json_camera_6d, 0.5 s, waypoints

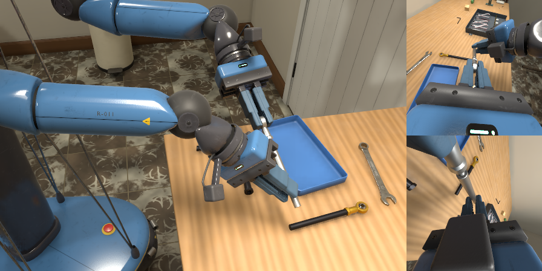R 144 94 656, 76 57 32, 61 -44 -65, 11. L 108 -27 703, 34 89 -30, -94 28 -21, 12. Camera 627, 0 -72 -69
{"right": {"position": [0.144, 0.094, 0.656], "rotation": [0.228, -0.692, 0.685, 0.614, -0.444, -0.653], "gripper": 0.011}, "left": {"position": [0.108, -0.027, 0.703], "rotation": [0.102, -0.347, -0.932, -0.937, 0.282, -0.207], "gripper": 0.012}}

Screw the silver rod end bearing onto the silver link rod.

{"right": {"position": [0.144, 0.094, 0.655], "rotation": [0.227, -0.687, 0.690, 0.612, -0.450, -0.650], "gripper": 0.000}, "left": {"position": [0.108, -0.027, 0.704], "rotation": [-0.827, 0.129, -0.547, -0.452, 0.425, 0.784], "gripper": 0.000}}
